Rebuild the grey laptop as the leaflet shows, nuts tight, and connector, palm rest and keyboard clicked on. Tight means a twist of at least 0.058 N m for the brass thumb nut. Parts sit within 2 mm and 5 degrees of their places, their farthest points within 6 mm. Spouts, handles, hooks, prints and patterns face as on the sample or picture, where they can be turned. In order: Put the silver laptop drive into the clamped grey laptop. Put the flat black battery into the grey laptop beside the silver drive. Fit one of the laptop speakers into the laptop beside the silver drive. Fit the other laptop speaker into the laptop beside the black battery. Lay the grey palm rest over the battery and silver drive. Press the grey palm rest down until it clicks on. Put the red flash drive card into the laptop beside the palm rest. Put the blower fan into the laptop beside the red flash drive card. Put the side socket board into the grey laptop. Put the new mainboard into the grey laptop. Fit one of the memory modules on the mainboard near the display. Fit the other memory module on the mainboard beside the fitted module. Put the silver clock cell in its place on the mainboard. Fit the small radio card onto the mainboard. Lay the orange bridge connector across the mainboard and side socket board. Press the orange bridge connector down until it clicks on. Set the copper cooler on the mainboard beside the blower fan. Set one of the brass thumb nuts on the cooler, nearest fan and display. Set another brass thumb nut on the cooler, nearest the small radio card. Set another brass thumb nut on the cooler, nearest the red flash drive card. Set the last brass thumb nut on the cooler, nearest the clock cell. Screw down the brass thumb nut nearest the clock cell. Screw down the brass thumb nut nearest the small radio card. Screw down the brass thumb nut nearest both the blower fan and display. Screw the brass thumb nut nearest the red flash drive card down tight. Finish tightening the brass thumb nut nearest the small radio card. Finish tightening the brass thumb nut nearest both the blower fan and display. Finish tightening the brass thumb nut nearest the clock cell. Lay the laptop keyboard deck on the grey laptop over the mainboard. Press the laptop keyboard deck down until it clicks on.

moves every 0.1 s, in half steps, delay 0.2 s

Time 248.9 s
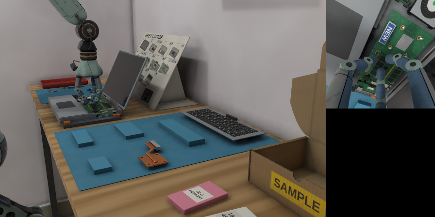C516 R432574541498600499592502539018t500486647i515509647m483510647e378447520

Ri496497499m505497499
Rt500502499m502499499
Rt500501500m503498500
hold
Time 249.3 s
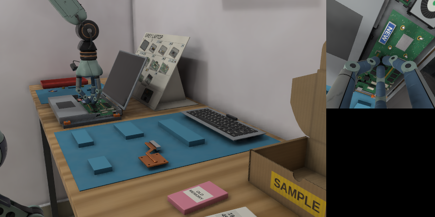C516 R432574541498600499592502539007t500490647i510505647m489507647e378447520

hold
hold
R500500500501500499500
R500502500502500496500
hold
